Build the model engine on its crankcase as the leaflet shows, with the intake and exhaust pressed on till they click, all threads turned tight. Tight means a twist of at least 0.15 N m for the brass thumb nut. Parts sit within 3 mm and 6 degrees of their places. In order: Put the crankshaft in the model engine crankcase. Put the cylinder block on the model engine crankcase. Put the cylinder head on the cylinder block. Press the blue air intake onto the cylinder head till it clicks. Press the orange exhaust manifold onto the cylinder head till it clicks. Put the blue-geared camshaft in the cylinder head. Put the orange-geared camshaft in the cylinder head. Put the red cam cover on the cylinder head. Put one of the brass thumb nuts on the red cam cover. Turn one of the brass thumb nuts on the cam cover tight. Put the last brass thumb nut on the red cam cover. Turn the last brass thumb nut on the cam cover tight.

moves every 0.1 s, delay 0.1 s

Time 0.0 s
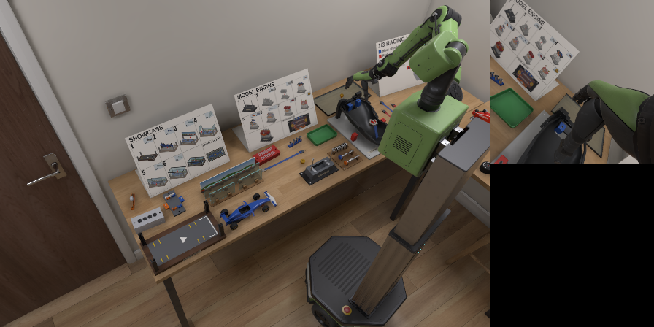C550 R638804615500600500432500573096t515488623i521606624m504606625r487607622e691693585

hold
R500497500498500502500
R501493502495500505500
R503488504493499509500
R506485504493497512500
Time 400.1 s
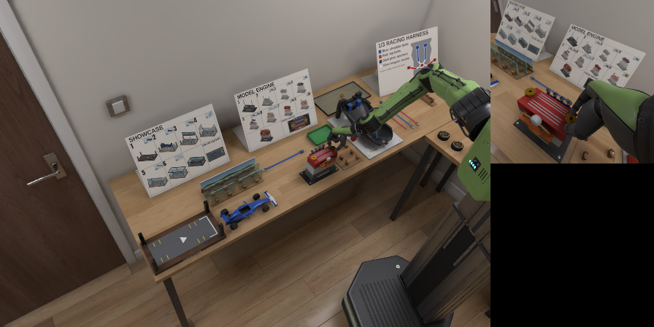C550 R603825543477596482438500579008t515530624i516563624m507544570r490540562e684731546

R502500497499551505500t503521493m500500497r500501497
R501499497500551502500t503519494i503483494m500500497r500501497
R500499497500551500500t503516495i502485495
R499499497500552500500t503514496i502487496m500500497r500501498
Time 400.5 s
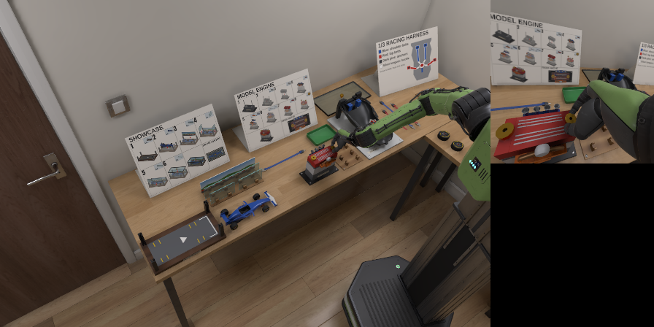C550 R603825543463593503510500600008t515530624i516563625m507544566r490541558e685752533

R499499497501549501500t502512497i501489497m500501498
R499499497501536501500t502510497i501490497r500501499
R500499498502522500500t502509498i501490497r500501499
R501499500501510500500t502506498i501490497
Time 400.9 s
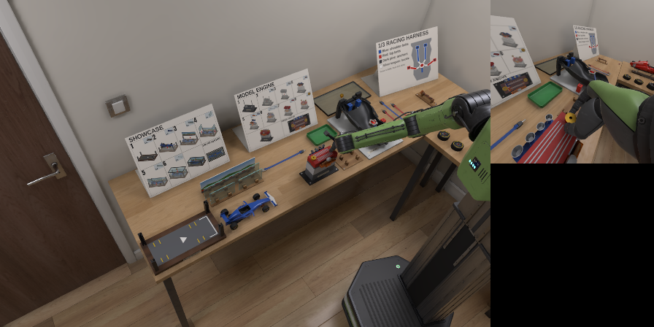C550 R603825543471593525567501574008t515531624i516565625m507544563r490542556e669766518

Ri501491497
Rt501507498
Rt501509498i502490497
R500499500500499500500t500508498i501491498
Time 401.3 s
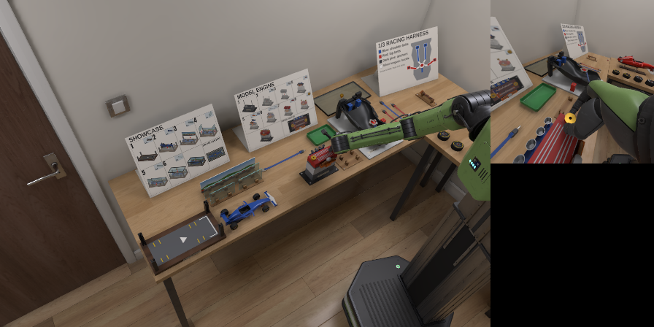C550 R603825543475592530577500564009t516530624i515564625m507545563r490543555e667767517

R501499500499493499500t500503499i500497499
R501499501499484499500t500499500i499501500
R502499503499469499500t500497500i500502500
R502499504499455499500t500497500i500502500
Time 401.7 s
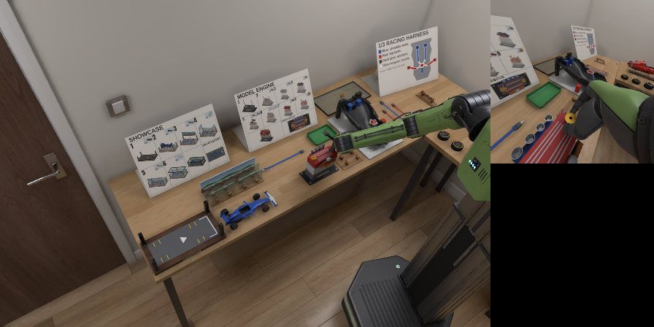C550 R603825543471593524564500577011t516530624i515566625m507545563r490543555e670765519

R502500504500449499500
R501501503500448500500t500499500
R499501502500448499500
R498500502500448496500
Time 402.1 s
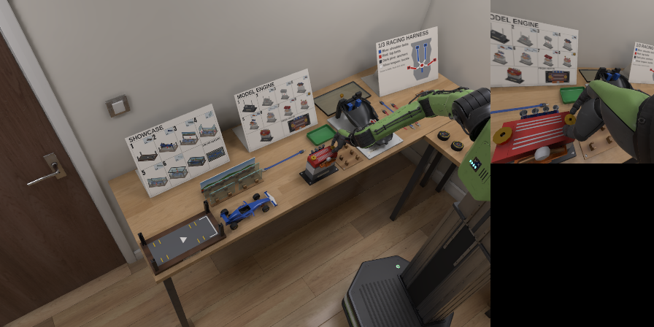C550 R603825544464593498495500600015t516526624i515567625m507545563r490543555e685751534

R497500502502449494500
R498499501503451493500t499503500i500497500m499499511r500497511
R499499500503463496500t499504499i501496499r500497510
R499499500502479498500t500515496i502485496m499500506r500499506
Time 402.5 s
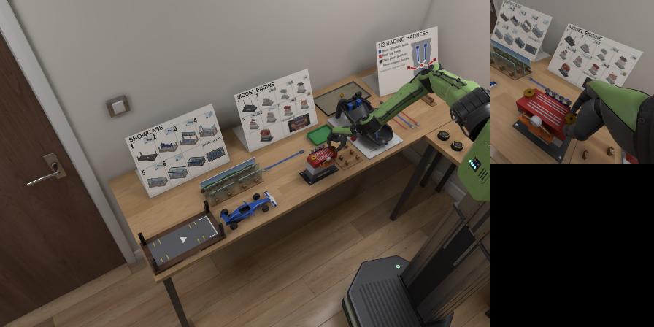C550 R603825543481596481429500570012t516528624i515566625m506543569r490541561e683730547

R500500500500497500500t500502500i500498500m500501503r500500503
R500500500499513501500t501513496i502487496m500500499r500500499
R501499500497531504500t502525491i504476490m500500497r500500497
R503500499496544506500t503528489i505473489r500500497
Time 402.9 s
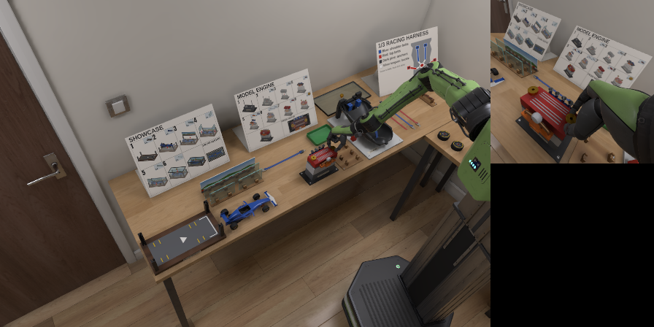C550 R603825543480596481432500573008t515530624i516563624m506544573r490540565e683728547

R503500498497550506500i505475490m500500497r500500497
R502500497499552505500t503525491i504477491m500500497r500500497
R501500497500552502500t503522493i504480493m500500497
R500499497500551500500t503519494i503483494m500500497r500501497
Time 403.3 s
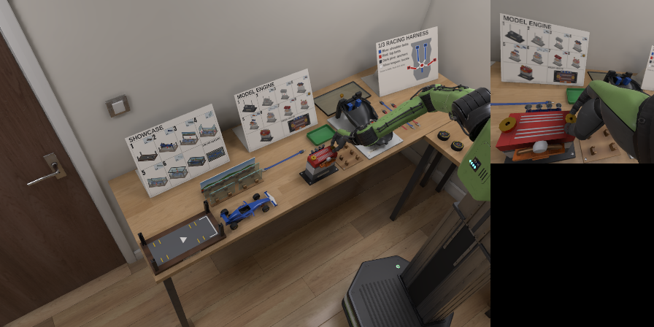C550 R603825543463593500501500600008t514531624i515563625m506544568r490540560e686747537

R500499497500551500500t503516495i502485495m500500497r500501497
R500500497501549500500t504512497i501488496m500500497
R500500497501537500500t505510498i501489497r500501498
R501499498501521500500t504507499i501492498
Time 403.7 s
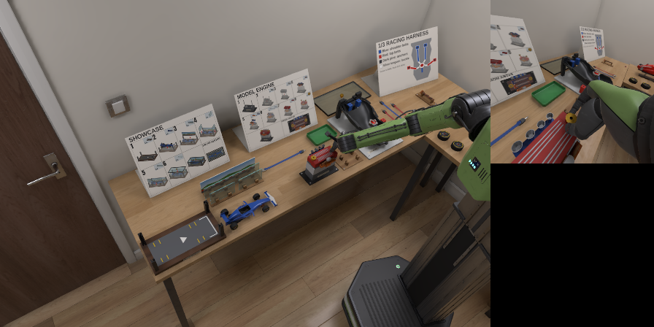C550 R603825543472593525567501574008t513532623i516565625m506544564r490541557e673764521

R502499500501503500500t501502499i500496499m500500501r500500501
R502500502499488499500t499499500i499499500
R502500503499473499500t499498500i499501500
R502499504499463499500t499497500i500502500
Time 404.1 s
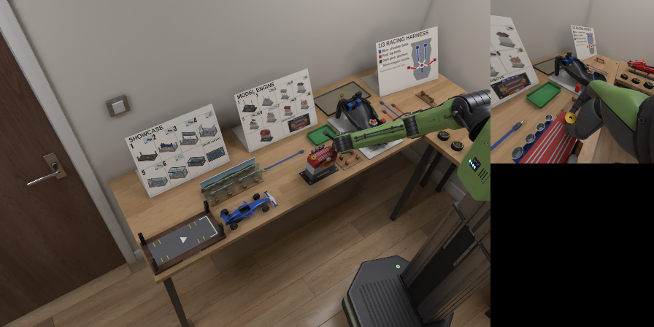C550 R603825543471593524565500576010t513531624i515567626m506544565r490542557e670766519

R502500503500459499500
R501500503500458500500t500498500
R501500503500457500500i500500499
R500500503500457499500t501498500m500500503r500499502
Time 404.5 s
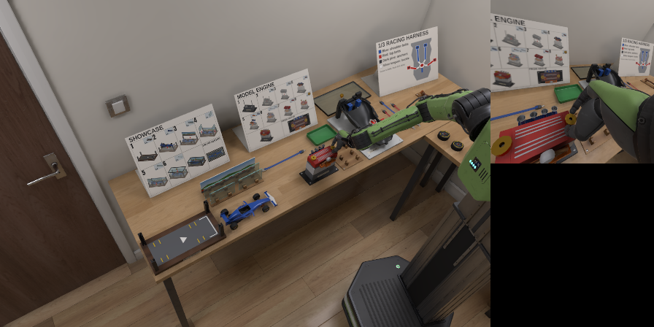C550 R603825543464593504510500599013t513528624i516568625m506544565r490542558e683755531

R499500502500457497500t501498500m500500505r500499504
R498500502501459495500t502503501i499498501m500500509r500499508
R498499501502469496500
R499499501501481497500i500497500
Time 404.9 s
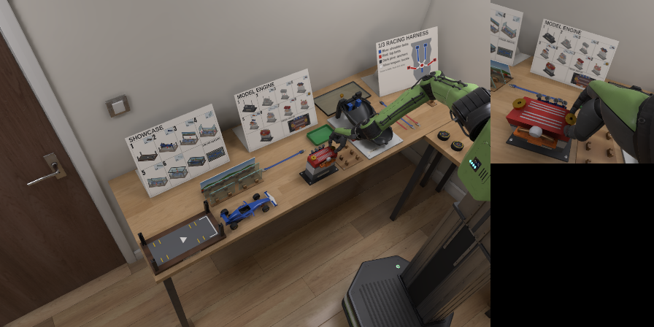C550 R603825543473595485451500587013t514527624i515567625m506543572r490540564e686736544

R500500500500497500500t501503499i501497499m500500501
R501500500499512502500t500501500i500498500
R502500499498527504500t500503499i500499500
R502500498499537504500t500508498i500495499m500500499r500500499
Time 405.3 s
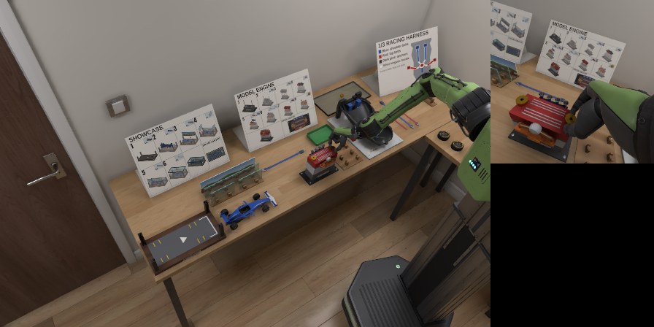C550 R603825544471595485454500589011t515529625i515565625m506543574r490540566e685734545

R501500497500541503500t501513497i501490497m500500497r500500497
R499500497500542502500
R498500497500542501500t504510497m500500497r500500497
R498500498500543500500t506508498i501493498m500500497r500500497
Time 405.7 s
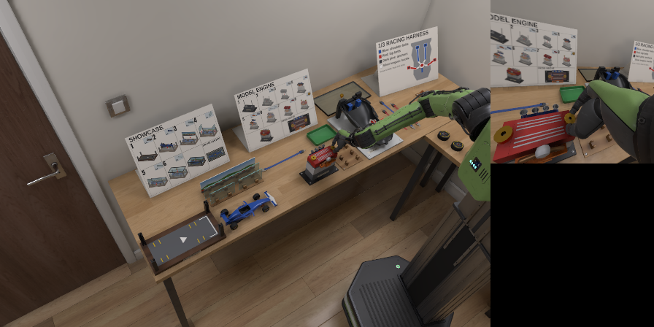C550 R604825543464593505513500599008t511532624i515564625m507544571r490540563e685751534

R498500498500543500500t507506499i501494498m500500497
R497500498501541501500i501493498m500500497r500500497
R497500499502531501500t507507499i501492498m500500497
R497500501502520501500t508508498i501489497m500500497r500501497
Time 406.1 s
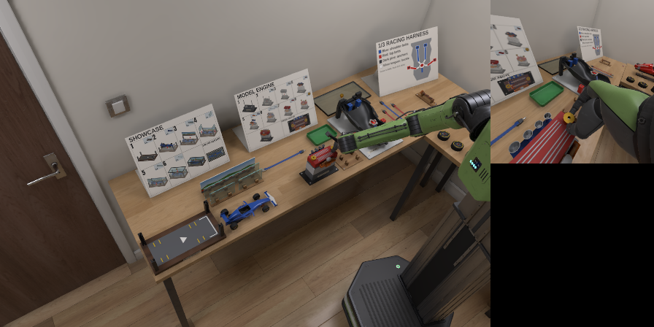C550 R604825542472593525568501574006t511533623i516565625m507544568r490540560e672765520

R498500503501510501500i501490497m500500497
R498500503t508506499i500492498m500500497r500501498
Rt509505499m500501498r500501498
R498500503500500500500
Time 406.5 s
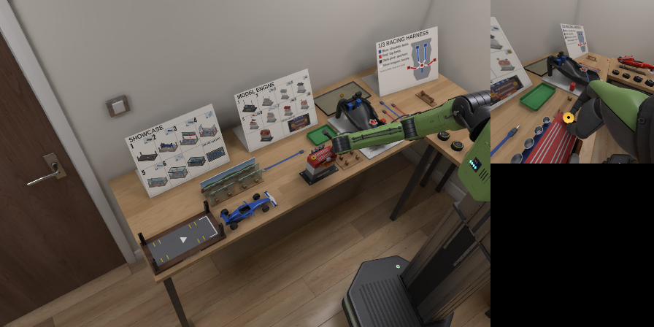C550 R604825542475592530577500564006t511533623i515564625m507544564r490542557e667767517

R498500503500499500500t506505499i501494498m500501499
R499500503500493499500t499503499i500498499m500499500r500500501
R499500503499485499500t497500500i500501500m500499501
R499500504499478499500t498499499i500502500
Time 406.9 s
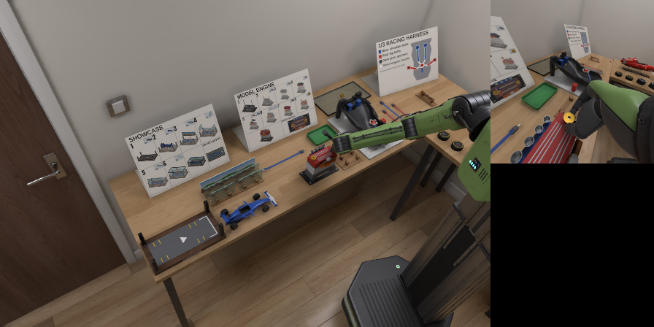C550 R603825542474593527572500570008t512532624i515565625m507544563r490542556e668766517

R500500504499473499500t499497500i500502500
R501500503499470499500i500502500
R501500502500470500500i500501500
R501500501500476500500t499499500i500499500
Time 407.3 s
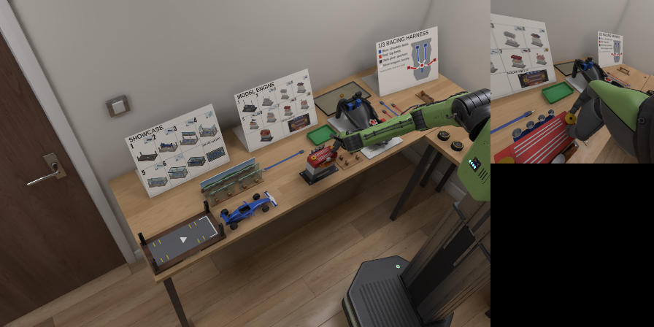C550 R603825543467593514538500592012t511529624i515568625m507544564r490542557e678761525

R501500500500483500500i500499500
R500500500500490500500
Rt500498500m500500501r500499501
Rt501498500m500500502r500499502
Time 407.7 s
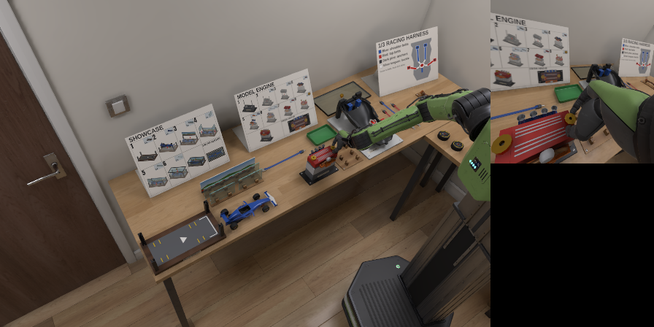C550 R603825543465593506517500599013t511528624i515567625m507544564r490542557e683755531

hold
Rt501498500
Rt501499500m500500501
hold
Rt501500500i500501500m500500502r500499503
Rt502499500m500501504r500499505
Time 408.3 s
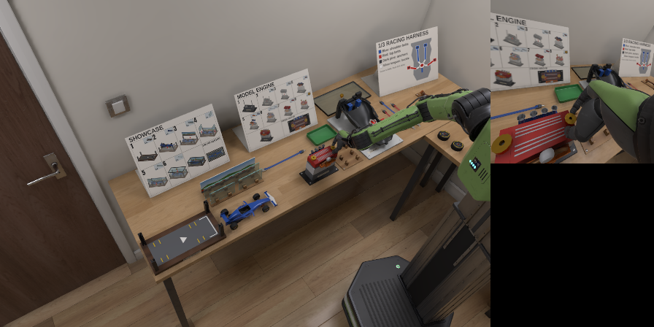C550 R603825543464593506517500599015t512526624i515567625m507544566r490541559e684755531

Rt502499501r500499505
Rt502503501i500497501m499500506r500500505
Ri500496500r500500503
Rt501505500i500495500
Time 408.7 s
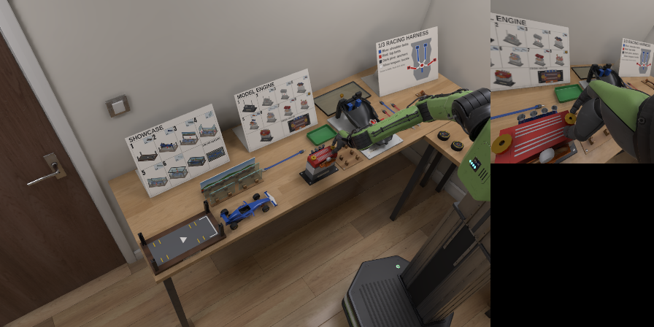C550 R603825543464593506517500599014t514526625i515567626m506544572r490540565e684755531

Rt501505500i501494500
Rt500505500i500499500
Rt501506498i501493498
Rt502520493i503479492m500500498r500500497
Rt504532486i506467485m500500497
R500500500500501500500t505535483i507465482m500500497r500500497
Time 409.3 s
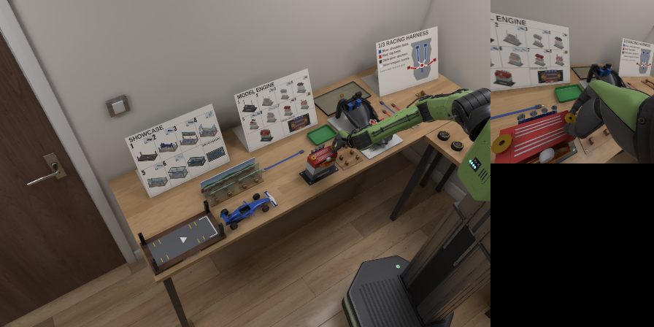C550 R603825543464593506517500599008t515531624i515564625m506544574r490540566e684755531

R501500499500505500500t505536483i507465482m500500497r500500497
R501500499500509500500m500500497r500500497
R500500499500511500500m500500497r500500497
R500499499500512500500t507535483m500500497r500500497
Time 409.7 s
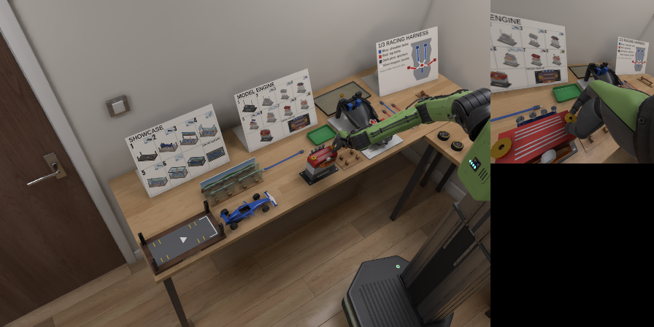C550 R603825543465593508524500597007t513532624i516563625m506544570r490540561e682756529

R501500499500511500500
R501500499500510500500m500500497r500501497
R501500499500507500500
Rt511534484m500500497
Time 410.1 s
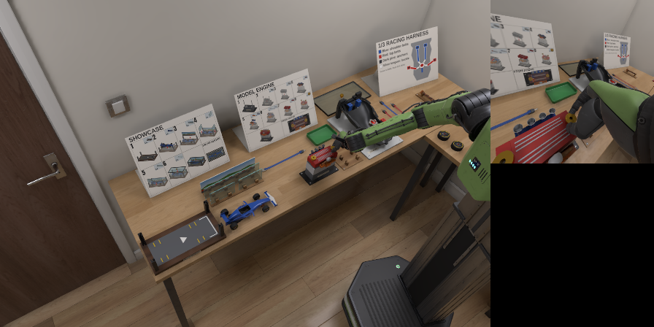C550 R603825543466593514539500592006t511533623i517564625m506544566r490540558e679760526

R502500500m500501498r500501499
hold
Rt509526489i503472488
Rt503510497i501490497
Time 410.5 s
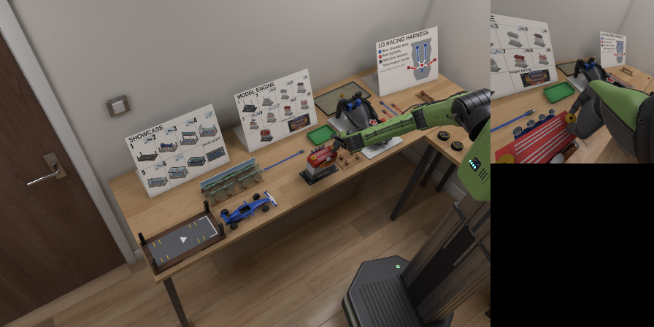C550 R603825543467593515541500591007t511533623i517564625m506545563r490542556e678760525

Rt499500500i499501500m500499501r500499501
Rt498498500i497502500
Rt499497500i499503500
Rt499496500i500503500
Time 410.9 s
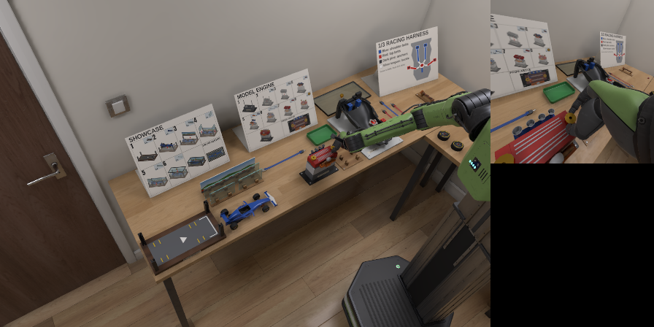C550 R603825543467593515541500591010t511531624i517567626m506544564r490541557e679760525

Rt502492500i499505499m500500504r500499504
Rt503492501i498502500m500500506r500499506
Rt504492501m500500506r500499506
Rt503495501i499499500m500500506r500500505
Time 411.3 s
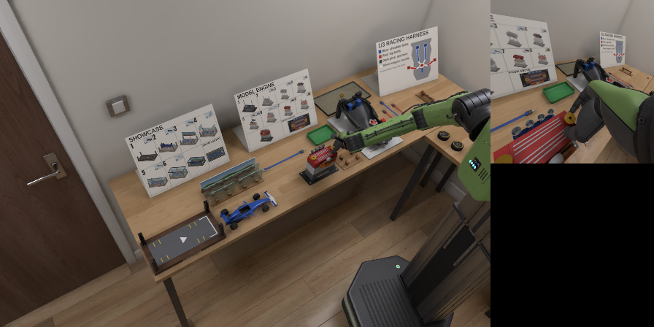C550 R603825543467593515541500591017t513525624i516571625m506544568r490540561e679760525

R500499500500499500500t503497501m500500502
R500499500500493500500t501501500m500500502
R500500501500487500500t500503500m500500502
R501500501500484500500r500500501
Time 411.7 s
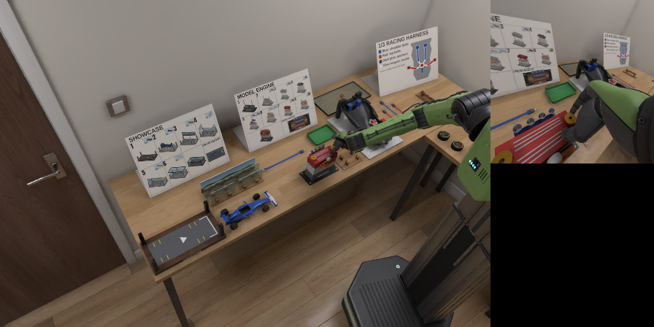C550 R603825543466593512535500594021t516521625i515570625m506543572r490540565e680760526

R501499501500484500500t499502500
R500499500500490500500
R499500500
hold
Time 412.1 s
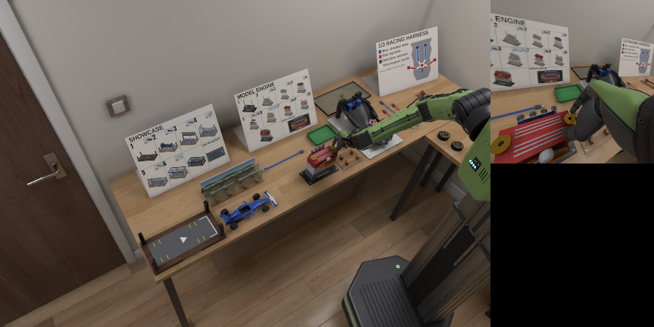C550 R604825543464593506517500599018t515523625i515570625m506543574r490540566e684755531

R500500500
hold
hold
hold
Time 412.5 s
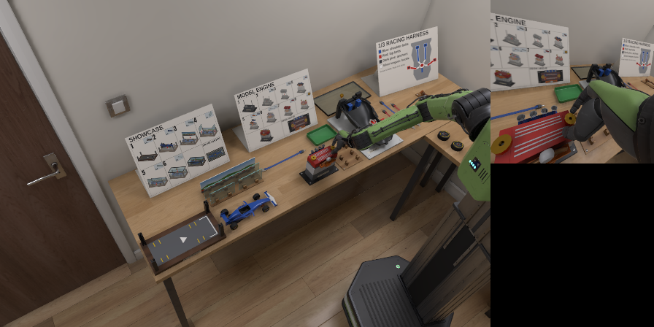C550 R603825543464593506517500598018t515524625i515570625m506543574r490540566e684755531

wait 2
Rt500504500i500496500
Rt500505500i500495500
Rt500505500i500495500
Rt500505500i500495500
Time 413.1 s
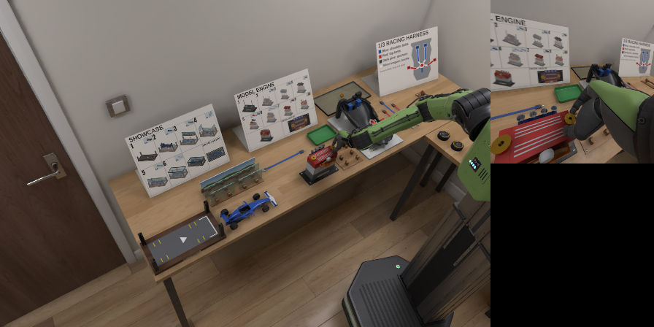C550 R603825543464593506517500598013t515527625i515566625m506543574r490540566e684754531

Rt500505500i500495500
Rt500506498i501494498
Rt501519493i503480492m500500498r500501498
Rt504532486i506468485m500500497r500500497
Rt505535484i507466483m500500497r500500497
R500499499500505500500t505535484i507466483m500500497r500500497
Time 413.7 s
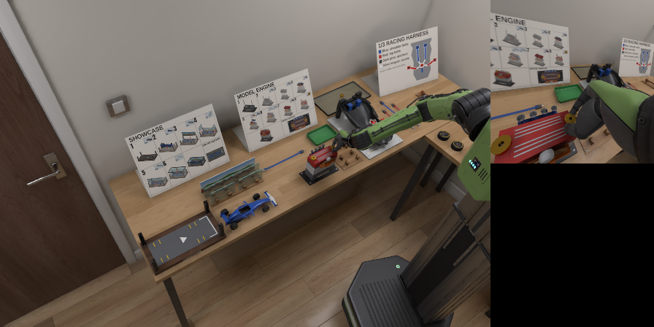C550 R603825543464593506517500598008t515531624i515563625m506544573r490540565e684755531

R500500499500510500500m500500497r500500497
R500500498500512500500m500500497r500500497
R501499498500511500500m500500497r500500497
R501500499
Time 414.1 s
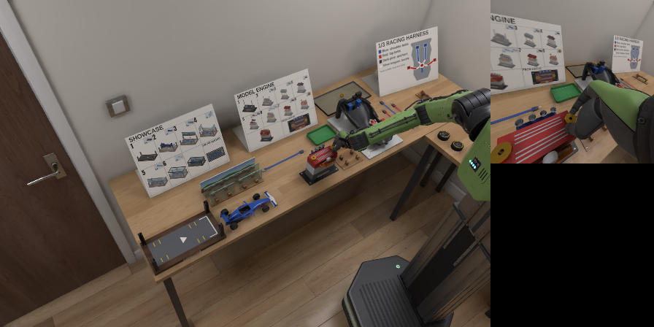C550 R603825543465593510528500596007t513532624i516563625m506544569r490540561e681757528

R501500499500502500500t509534484m500500497r500501497
hold
Rm500500497
R501500499500501499500r500501499
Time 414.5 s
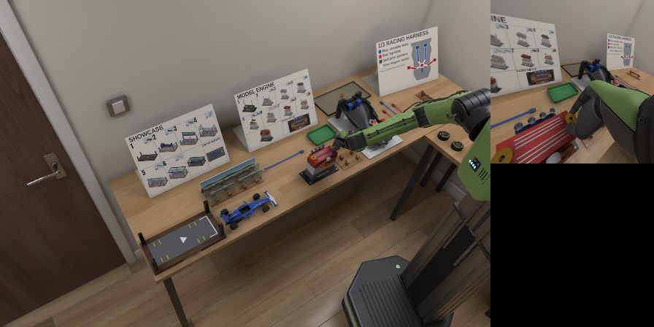C550 R603825543466593512533500594007t512532624i516563625m507544566r490541557e680759527

R501500499500505499500
R501500499500509500500t509534484m500501499r500501499
R501500499500511500500
R501500499500510500500
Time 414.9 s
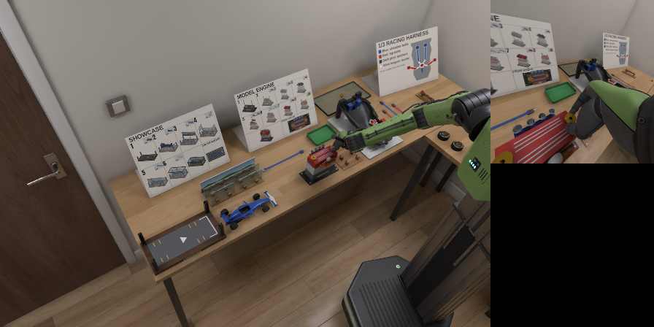C550 R603825543467593514540500592007t513532624i516563625m507544564r490542556e679760526

R500499499500506500500
hold
hold
R499500500500505500500
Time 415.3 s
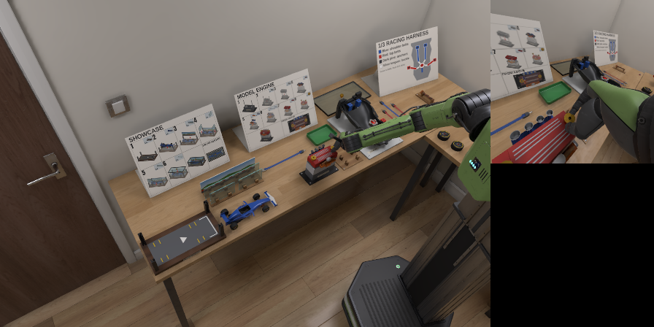C550 R604825543468593517548500588007t513532624i515563625m507545563r490542556e677762524

R498500501500509501500
R498500501500511501500t510534484r500501500
R498500500500510500500
R498500501500506500500
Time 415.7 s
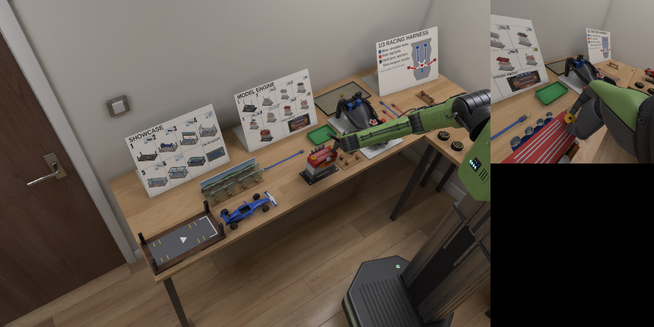C550 R603825543470593521557500582007t511532623i515563625m507545563r490543556e674764522

hold
R499500501t513534484
hold
Rt511526490i505473489
Rt503509497i501490497
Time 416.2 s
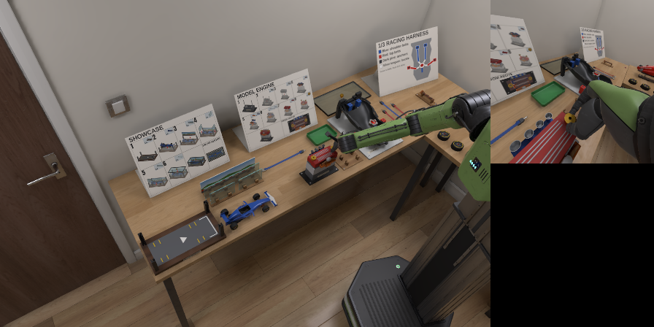C550 R603825543471593522561500579007t511532623i515563625m507545563r490543556e673764521

Rt500499500i501501500
Rt500498500i501502500
Rt500497500i500503500
Rt501496500i500503500
Rt503493501i500505500m500499505r500498504
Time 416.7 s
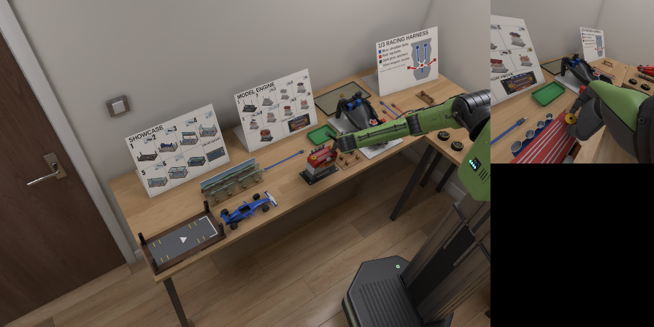C550 R603825543471593522561500579011t510530623i516566625m507545563r490543556e672764521

Rt505493501i500503500m500498507r500499505
R500500500500499500500t505494501i500501500m500498508r500499505
R501499500500493500500i499499500m500500506r500499505
R502499500500486499500t500501500r500499505
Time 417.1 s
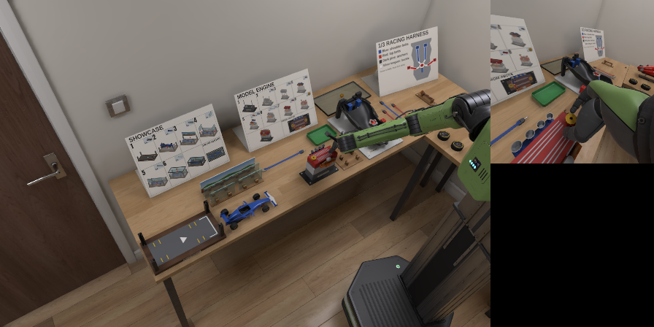C550 R603825543471593522561500579019t515523624i516570625m507543570r490542561e672764521

R502500501500478500500r500499504
R502500502500472500500m500500501
R501500501500475500500t500501500
R500500500500482500500
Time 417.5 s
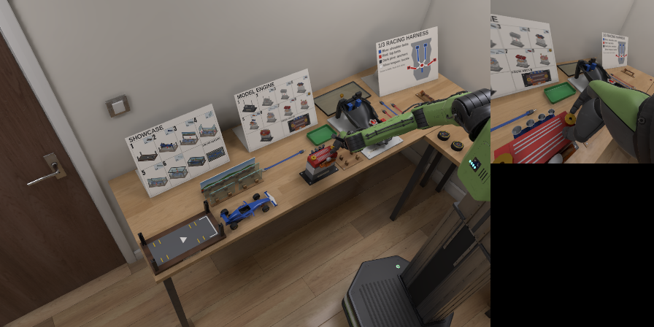C550 R603825543466593512534500594018t515523624i515570625m507543573r490541566e680759527

R500500499500491500500
R500500500500497500500m499501501
R500500500
hold
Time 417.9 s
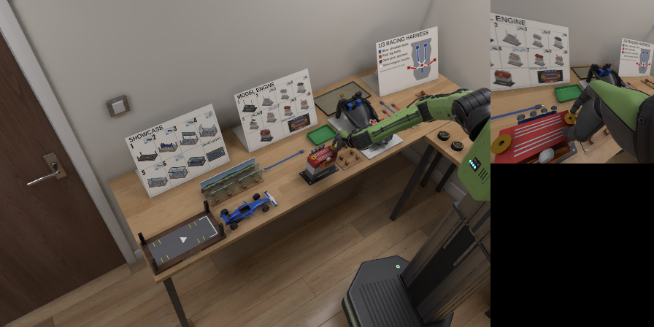C550 R603825543464593506517500599018t515524624i515570625m507543574r490541566e684754531

hold
hold
Rt500504500i500495500
hold
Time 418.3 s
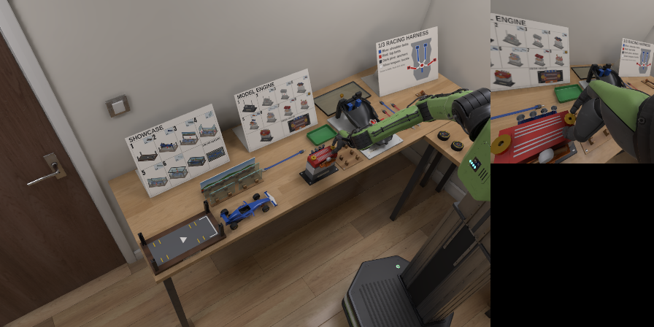C550 R603825543464593506517500599018t515524624i515570625m506544574r490541566e684754531

Rt500504500i500494500
Rt500504500i501494500
Ri500496500
Rt500504500i500499499
Rt501512496i502485495m500500499r500500499
Rt502525490i505472488m500500497r500500497
R500500500500501500500t504535484i507463481
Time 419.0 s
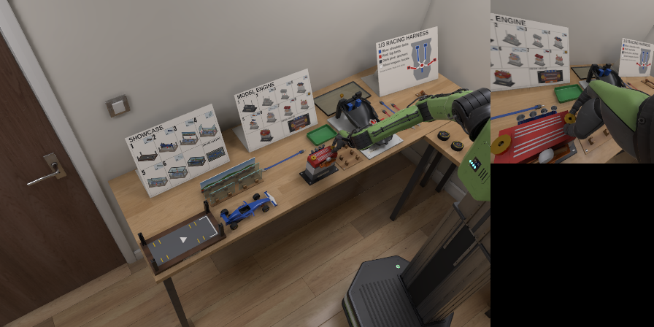C550 R604825543464593506517500599009t515530624i515563625m506544574r490541565e684754531

R500500499500505500500m500500497r500500497
R500499498500509500500m500500497r500500497
R499499498500511500500t504535484m500500497
R499500498500511500500m500500497r500500497
